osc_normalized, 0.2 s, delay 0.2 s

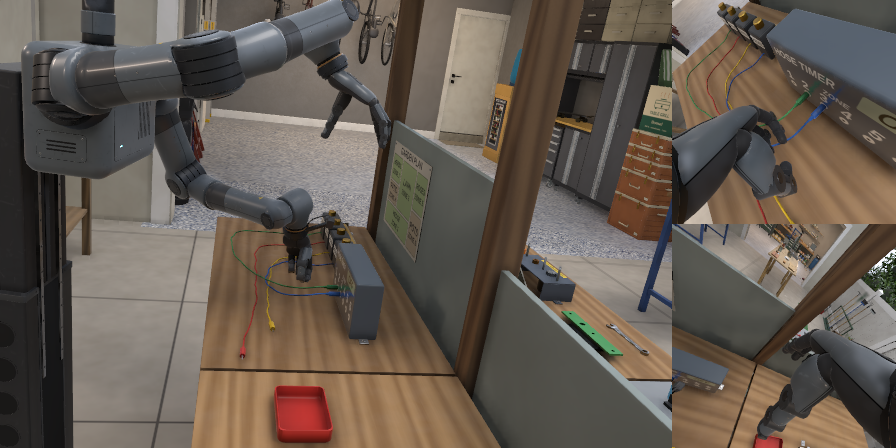R 585 22 511, 0 0 -100, 100 0 0, 96, tips 17 -13 122, 29 106 123, 6 107 125, -18 107 121. L 503 207 85, 11 -35 -93, -1 -93 36, 15, tips 17 -25 108, 26 -68 109, 6 -44 75, -13 -40 66. Base. Camera 590 -1208 705, -1 95 -30, 99 5 13

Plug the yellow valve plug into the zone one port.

[0.000, 0.000, 0.000, 0.000, 0.000, 0.000, -1.00, 0.000, 0.000, 0.000, 0.000, 0.000, 0.000, 0.000, 0.000, 0.000, 0.000, 0.000, 0.000, -0.057, -0.081, -0.018, 0.074, -0.028, -0.194, 0.70, 0.000, 0.000, 0.000, 0.000, 0.000, 0.000, 0.000, 0.000, 0.000, 0.000, 0.000, 0.000, 0.000, 0.000, 0.000]
